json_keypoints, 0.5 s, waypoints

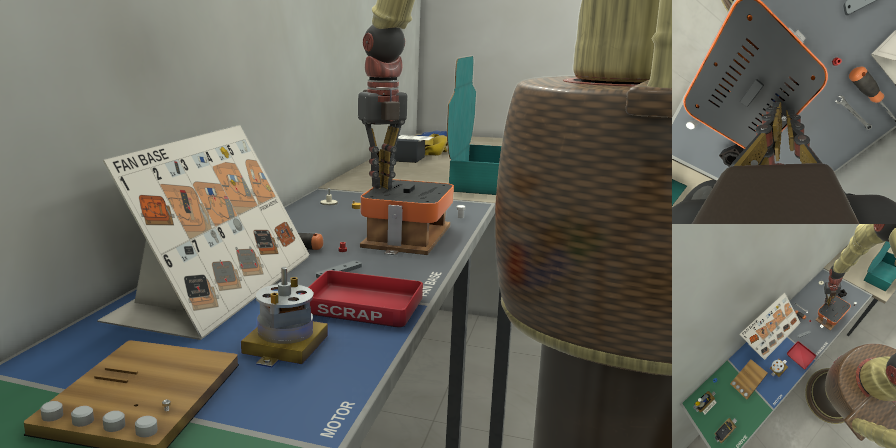R 538 -256 121, 0 1 -100, 61 79 1, 7. Base. Camera -88 995 414, 49 -83 -27, -86 -51 0
{"arm": {"points": [538.1, -257.2, 240.8, 530.1, -267.2, 120.7, 546.7, -245.6, 120.9]}, "base": [0.0, 0.0, 0.000]}

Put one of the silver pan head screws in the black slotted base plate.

{"arm": {"points": [540.0, -256.1, 239.9, 531.4, -259.7, 119.9, 549.4, -250.9, 120.0]}, "base": [0.0, -0.1, 0.000]}
